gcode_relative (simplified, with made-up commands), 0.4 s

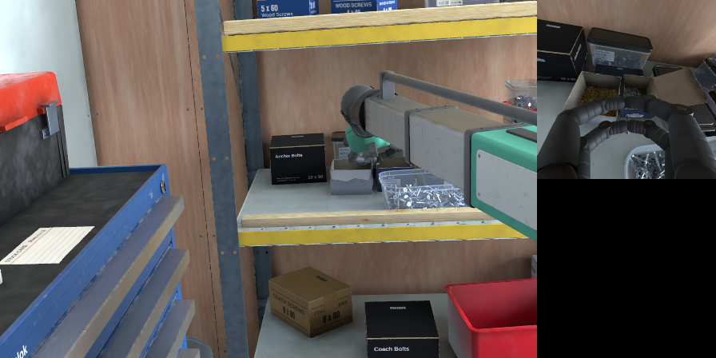R 232 -987 98, -17 -80 -57, -98 7 20, 0, tips 18 -8 130, 18 5 130, -18 8 131, -18 -7 131. Camera 375 547 478, 6 -96 -27, -100 -4 -7

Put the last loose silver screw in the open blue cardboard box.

G91 G1 X-55.1 Y-50.9 Z-8.4 A3.0 B1.9 C-6.8 S0.0
